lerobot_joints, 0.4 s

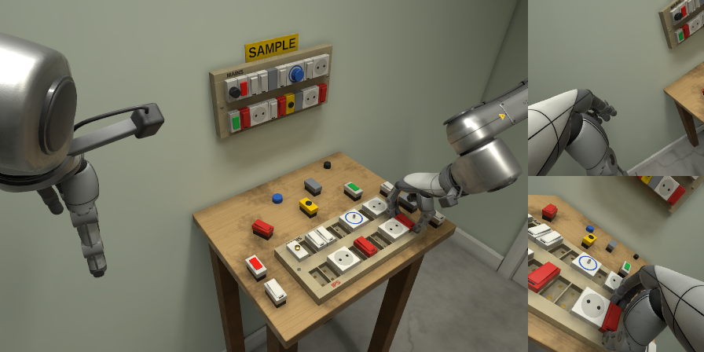R joints 72 75 -80 140 -136 75 -87, 452 -222 40, 1 2 -100, 100 -4 1, 40, tips 14 22 134, 26 77 135, 7 78 135, -11 47 60. L joints 46 90 -9 114 -94 90 -144, 501 364 315, 0 0 -100, -100 0 0, 104, tips 9 10 133, 25 -112 135, 6 -113 135, -11 -113 131. Torso joints 631. Base. Camera 140 356 605, 67 -43 -60, -56 -83 -2
{"right_j1.pos": 71.8, "right_j2.pos": 75.2, "right_j3.pos": -79.8, "right_j4.pos": 140.3, "right_j5.pos": -136.1, "right_j6.pos": 74.6, "right_j7.pos": -86.8, "right_grip.pos": 38, "right_thumb_x.pos": 13.9, "right_thumb_y.pos": 21.8, "right_thumb_z.pos": 133.8, "right_index_x.pos": 26.3, "right_index_y.pos": 77.3, "right_index_z.pos": 135.2, "right_middle_x.pos": 7.2, "right_middle_y.pos": 78.1, "right_middle_z.pos": 134.6, "right_ring_x.pos": -10.9, "right_ring_y.pos": 46.8, "right_ring_z.pos": 60.4, "left_j1.pos": 45.7, "left_j2.pos": 89.7, "left_j3.pos": -8.9, "left_j4.pos": 113.6, "left_j5.pos": -94.0, "left_j6.pos": 89.9, "left_j7.pos": -143.5, "left_grip.pos": 100, "left_thumb_x.pos": 8.8, "left_thumb_y.pos": 9.9, "left_thumb_z.pos": 133.1, "left_index_x.pos": 24.9, "left_index_y.pos": -112.5, "left_index_z.pos": 134.8, "left_middle_x.pos": 6.5, "left_middle_y.pos": -112.6, "left_middle_z.pos": 135.3, "left_ring_x.pos": -11.4, "left_ring_y.pos": -113.2, "left_ring_z.pos": 131.3, "t1.pos": 631.2, "forward.pos": 0.0, "left.pos": 0.0, "turn_left.pos": 0.0}

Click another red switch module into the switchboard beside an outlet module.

{"right_j1.pos": 71.9, "right_j2.pos": 75.3, "right_j3.pos": -79.7, "right_j4.pos": 140.6, "right_j5.pos": -136.0, "right_j6.pos": 74.8, "right_j7.pos": -86.7, "right_grip.pos": 26, "right_thumb_x.pos": 13.8, "right_thumb_y.pos": 20.6, "right_thumb_z.pos": 133.7, "right_index_x.pos": 26.2, "right_index_y.pos": 78.3, "right_index_z.pos": 135.2, "right_middle_x.pos": 7.1, "right_middle_y.pos": 79.0, "right_middle_z.pos": 134.7, "right_ring_x.pos": -10.8, "right_ring_y.pos": 46.1, "right_ring_z.pos": 60.5, "left_j1.pos": 46.0, "left_j2.pos": 89.6, "left_j3.pos": -9.1, "left_j4.pos": 113.4, "left_j5.pos": -94.0, "left_j6.pos": 90.1, "left_j7.pos": -143.6, "left_grip.pos": 100, "left_thumb_x.pos": 8.8, "left_thumb_y.pos": 9.9, "left_thumb_z.pos": 133.1, "left_index_x.pos": 24.9, "left_index_y.pos": -112.5, "left_index_z.pos": 134.8, "left_middle_x.pos": 6.5, "left_middle_y.pos": -112.6, "left_middle_z.pos": 135.3, "left_ring_x.pos": -11.4, "left_ring_y.pos": -113.2, "left_ring_z.pos": 131.3, "t1.pos": 630.2, "forward.pos": 0.0, "left.pos": 0.2, "turn_left.pos": 0.0}
